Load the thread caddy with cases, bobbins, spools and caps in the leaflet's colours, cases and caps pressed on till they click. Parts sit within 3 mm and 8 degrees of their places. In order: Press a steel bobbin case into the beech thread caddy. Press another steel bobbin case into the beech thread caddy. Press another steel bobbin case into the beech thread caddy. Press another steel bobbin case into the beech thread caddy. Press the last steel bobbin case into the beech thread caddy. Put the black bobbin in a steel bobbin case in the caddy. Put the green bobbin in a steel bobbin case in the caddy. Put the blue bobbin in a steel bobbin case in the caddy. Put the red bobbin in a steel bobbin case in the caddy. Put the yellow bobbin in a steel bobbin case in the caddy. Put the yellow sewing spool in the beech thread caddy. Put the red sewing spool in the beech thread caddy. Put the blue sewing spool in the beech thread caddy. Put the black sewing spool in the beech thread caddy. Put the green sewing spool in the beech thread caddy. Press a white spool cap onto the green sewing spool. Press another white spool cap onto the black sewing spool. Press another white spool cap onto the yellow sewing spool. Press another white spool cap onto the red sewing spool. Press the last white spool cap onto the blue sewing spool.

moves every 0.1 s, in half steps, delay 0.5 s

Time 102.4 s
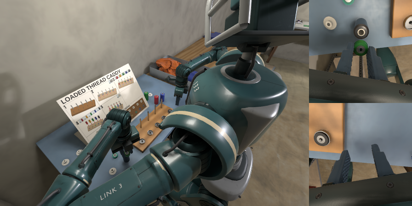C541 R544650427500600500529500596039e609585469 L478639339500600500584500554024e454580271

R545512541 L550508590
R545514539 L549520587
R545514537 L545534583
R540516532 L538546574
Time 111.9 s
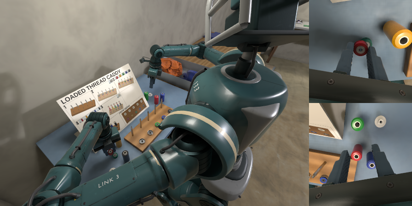C541 R497632449487599501521502598040e577584469 L456651344500600500584500554025e454582271

R412542534502492514500 L549494529
R413554516502492514500 L548494531
R417562499504492515500 L548496531
R424568483504492515500 L547498529
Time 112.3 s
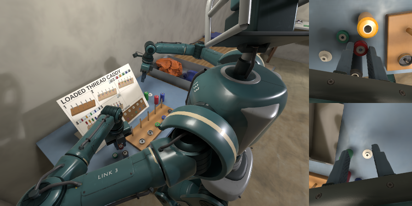C541 R484632464478597501515502599040e571583467 L466650349500600500584500554025e452583276

R431568472504492515500 L541500524
R442566466502492514500 L532504519
R459548472503494510500 L518506513
R480522485 L507504507
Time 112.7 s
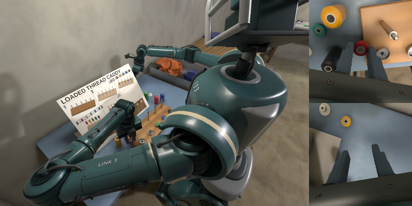C541 R463643472467594501507502600040e554589459 L478648357500600500584500554025e449585290

R495504493
hold
hold
hold
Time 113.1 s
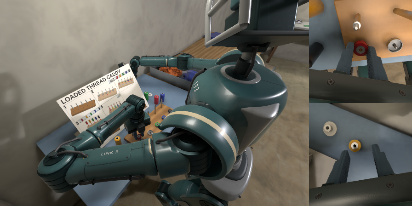C541 R450657467458591500500500600040e545596451 L486649362500600500584500554025e448587297

R500504500 L508504487
R500506500498500500500 L515510476
R498506498 L511512481
R500508498 L503514494
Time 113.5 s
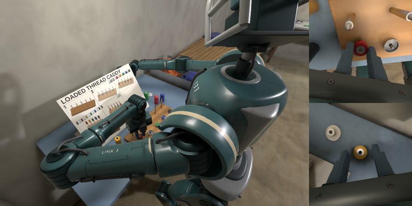C541 R449658466457590501500499600040e545597450 L486649363500600500584500554025e448587298

R500512498 L502514500
R502514498500500500494 L500514500
R500510498 L500512500
R500508500 L498512500
